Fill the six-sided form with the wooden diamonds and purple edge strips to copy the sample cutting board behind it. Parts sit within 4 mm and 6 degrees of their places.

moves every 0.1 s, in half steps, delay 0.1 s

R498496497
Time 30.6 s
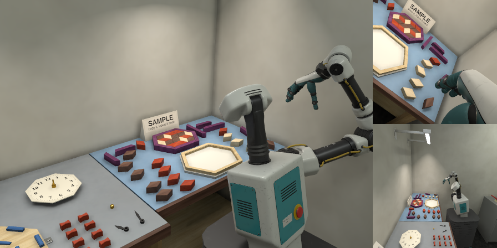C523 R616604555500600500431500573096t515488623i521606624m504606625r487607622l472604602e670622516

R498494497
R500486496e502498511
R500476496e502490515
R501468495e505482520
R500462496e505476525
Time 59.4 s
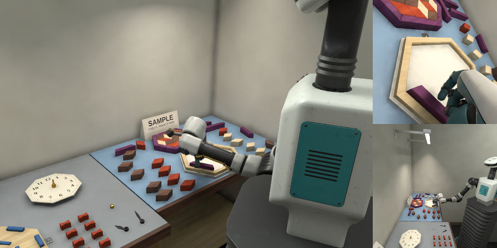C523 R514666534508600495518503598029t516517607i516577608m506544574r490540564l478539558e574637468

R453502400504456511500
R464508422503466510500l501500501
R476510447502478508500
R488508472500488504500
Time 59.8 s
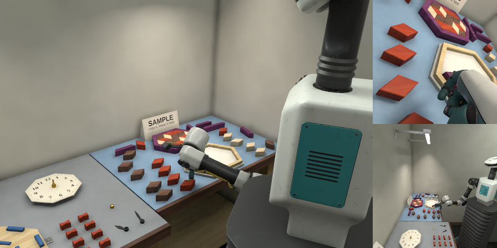C523 R506667516501600500491500600029t516517607i516577608m506544574r490540566l479539559e575642452

hold
hold
R499498498
hold
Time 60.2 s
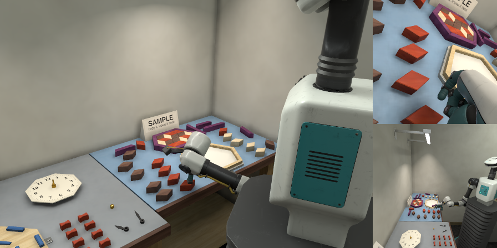C523 R505668514500600500488500599029t516517607i516577608m506544574r490541566l479539560e575642451

hold
hold
R499500498
hold
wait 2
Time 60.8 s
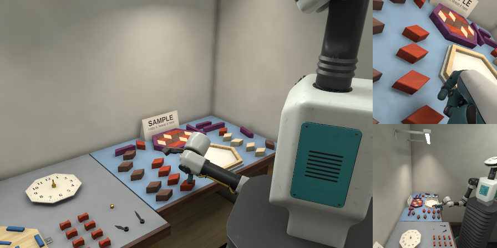C523 R505668514500600500488500599029t516517607i516577608m506544574r490541566l479539560e575642451

R499510498
R501524497
R501532497
R502530499t501505500i501495500
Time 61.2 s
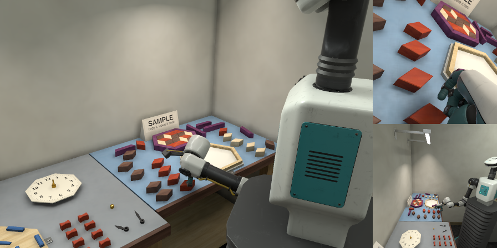C523 R505673514500600500488500599029t516517607i516577608m506544574r490541566l479539560e576642450

R500520500
R499510498i501495500
R499500498t500503500i500495500
Ri500495500
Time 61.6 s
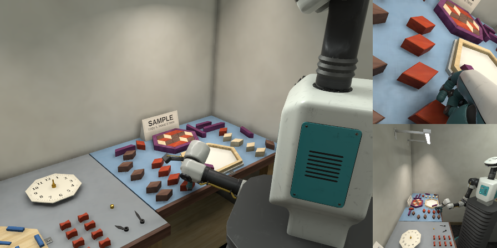C523 R505676514500600500488500599021t517522607i517571608m506544574r490541566l479539560e576642450

Ri499500500
Rt500499499i500499499
Rt500502499i501496498m500500498r500500498l500500498
R499490498t500504498i501493497m500500497r500500497
R499474498m500500497l501500497
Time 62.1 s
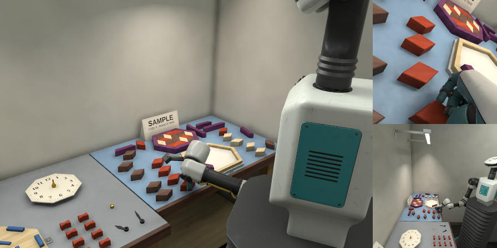C523 R505676514500600500488500599019t516522606i517569607m506544572r490541564l479539558e577642450

R500456500t501506498i501493498m500500497r500500497
R501444502m500500497r500500497l501500498
R508446509500504500500m500500497l500500498
R519454524500508500500m500500497r500500497l500500498
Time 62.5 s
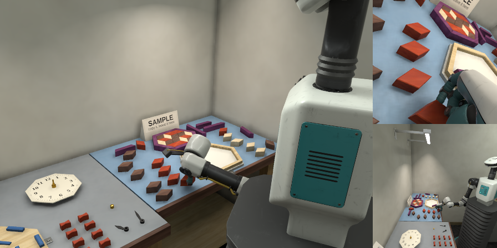C523 R505666515499600500489500599019t517523606i517569608m506544568r490540561l479539555e575641453

R536466542500516500500
R551476563499522498500m500500497r500501497l500501498
R562486575499524498500
R566492582500526500500
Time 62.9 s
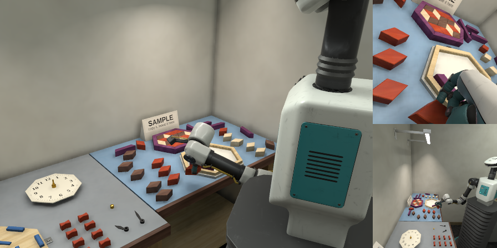C523 R513662525500600500500500600019t517523606i517569608m506544566r491541559l479540553e583637468

R569494583500528500500t499505498m500501498r499501498l500501498
R568496581501528497500
R564500578501528497500
R560504576500526500500
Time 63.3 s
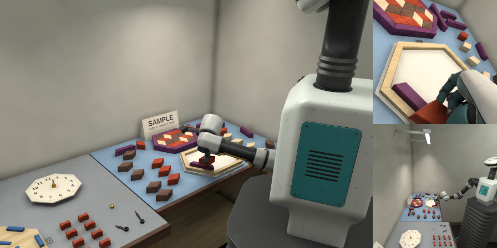C523 R527662542500600500519500598019t517523607i517569608m506545563r490542556l478541551e595627485

R553508567500522500500m500500499r500502499
R539510547502516499500
R522510526502510499500
R508504509
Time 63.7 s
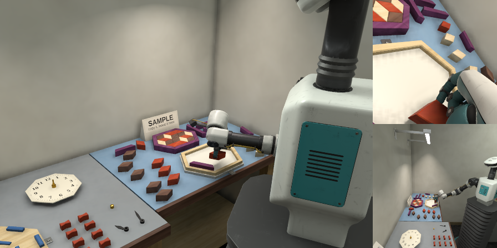C523 R537664554500600500533500594019t517523607i517569608m506545562r490543556l478541551e601620492

R500500500
hold
R499498498
hold
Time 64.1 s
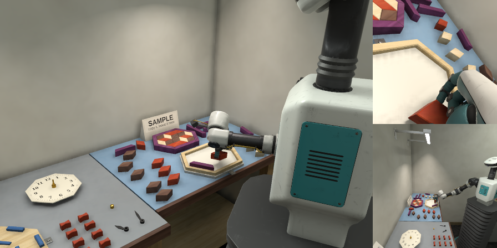C523 R538665555500600500534500594019t517523607i517569608m506545562r490543556l478541551e600620492

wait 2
R497498499
R497500499499500498500
R497504499
R499506498
